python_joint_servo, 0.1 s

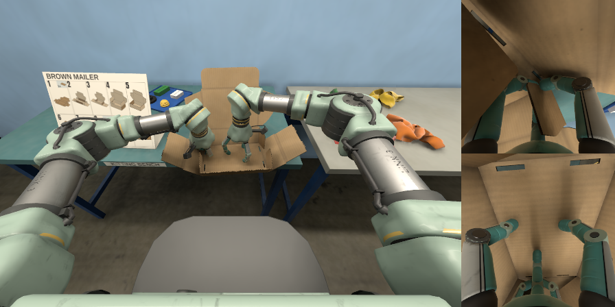R joints 92 13 -98 78 -117 100 63, 547 -34 17, -1 0 -100, -87 49 1, 72, tips 0 -45 147, 38 24 146, -37 19 146. L joints 81 28 -85 101 -149 105 131, 566 108 17, 34 0 -94, -2 100 0, 0, tips 0 11 132, 6 -4 132, -5 -4 132. Torso joints 256. Base. Head 0 47. Camera 101 1 491, 68 0 -73, 0 -100 0
right.servo_j([1.599, 0.231, -1.710, 1.363, -2.044, 1.739, 1.099])
right.gripper.move(0.072)
right.move_thumb(0.000, -0.045, 0.147)
right.move_index(0.038, 0.024, 0.146)
right.move_middle(-0.037, 0.019, 0.146)
left.servo_j([1.420, 0.491, -1.485, 1.767, -2.608, 1.824, 2.290])
left.gripper.move(0.000)
left.move_thumb(0.000, 0.011, 0.132)
left.move_index(0.006, -0.004, 0.132)
left.move_middle(-0.005, -0.004, 0.132)
torso.move(0.256)
base.move(0.000, 0.000, 0.000)
head.move(0.002, 0.823)

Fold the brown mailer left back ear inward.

right.servo_j([1.583, 0.230, -1.716, 1.358, -2.056, 1.722, 1.105])
right.gripper.move(0.074)
right.move_thumb(0.000, -0.047, 0.147)
right.move_index(0.035, 0.019, 0.147)
right.move_middle(-0.042, 0.023, 0.147)
left.servo_j([1.394, 0.487, -1.490, 1.750, -2.615, 1.800, 2.288])
left.gripper.move(0.015)
left.move_thumb(0.000, -0.009, 0.117)
left.move_index(-0.016, 0.009, 0.108)
left.move_middle(0.018, 0.010, 0.107)
